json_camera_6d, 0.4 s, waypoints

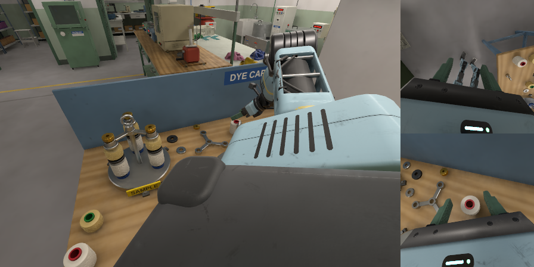R 185 -93 873, -56 28 78, 62 -47 62, 73. L -386 323 10, 0 79 61, 11 -61 79, 64. Base. Head -66 38. Camera 578, 0 -79 -61
{"right": {"position": [0.185, -0.093, 0.873], "rotation": [-0.539, -0.837, -0.092, 0.625, -0.471, 0.623], "gripper": 0.073}, "left": {"position": [-0.386, 0.323, 0.010], "rotation": [-0.994, -0.069, 0.083, 0.108, -0.606, 0.788], "gripper": 0.064}, "base": [0.000, 0.000, 0.000], "head": [-1.149, 0.660]}

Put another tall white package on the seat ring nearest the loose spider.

{"right": {"position": [0.185, -0.087, 0.878], "rotation": [-0.541, -0.835, -0.095, 0.623, -0.475, 0.621], "gripper": 0.073}, "left": {"position": [-0.386, 0.323, 0.009], "rotation": [-0.994, -0.069, 0.083, 0.108, -0.606, 0.788], "gripper": 0.064}, "base": [0.000, 0.000, 0.000], "head": [-1.149, 0.660]}
